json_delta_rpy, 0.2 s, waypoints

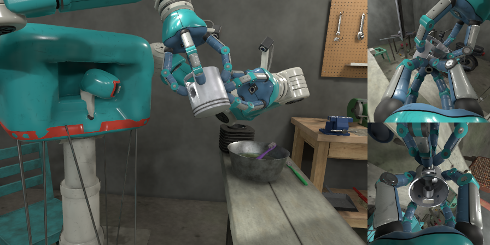R 549 21 296, 51 1 -86, 61 -71 36, 54, tips 0 -37 122, 37 0 122, 0 30 122, -30 0 122. L 559 72 281, -2 -100 -2, -69 0 72, 7, tips 0 11 122, 10 0 123, 0 -10 123, -10 0 123. Camera 888 -312 331, -74 64 -21, 65 76 4

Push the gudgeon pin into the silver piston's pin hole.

{"right": {"position": {"x": -0.4, "y": -0.4, "z": 0.6}, "rotation": {"roll": 0.0, "pitch": -0.1, "yaw": 0.0}, "grip": 0.31, "thumb": {"thumb_x": 0.0, "thumb_y": 37.5, "thumb_z": -19.1}, "index": {"index_x": -49.0, "index_y": -8.0, "index_z": -33.0}, "middle": {"middle_x": 10.0, "middle_y": -36.0, "middle_z": -21.0}, "ring": {"ring_x": 36.0, "ring_y": -11.0, "ring_z": -20.0}}, "left": {"position": {"x": -0.1, "y": -0.1, "z": 0.0}, "thumb": {"thumb_x": 0.0, "thumb_y": 1.5, "thumb_z": 0.0}, "index": {"index_x": 1.6, "index_y": 0.0, "index_z": 0.0}, "middle": {"middle_x": 0.0, "middle_y": -1.6, "middle_z": 0.0}, "ring": {"ring_x": -1.5, "ring_y": 0.0, "ring_z": 0.0}}}
